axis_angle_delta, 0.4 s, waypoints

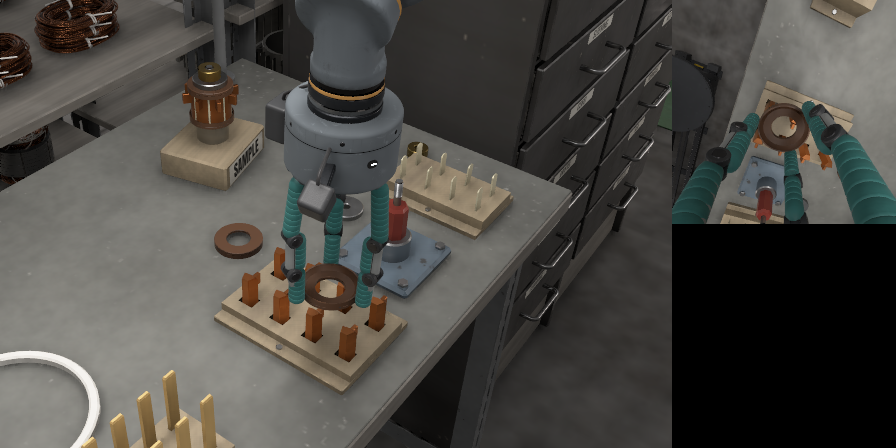R 544 297 121, 2 1 -100, 51 86 2, 58. Camera 247 849 689, 37 -69 -62, -86 -50 4

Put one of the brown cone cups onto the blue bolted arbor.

position: 1.4 -14.7 2.8; rotation: -0.02 0.03 -1.00 27.0; gripper: 4.9
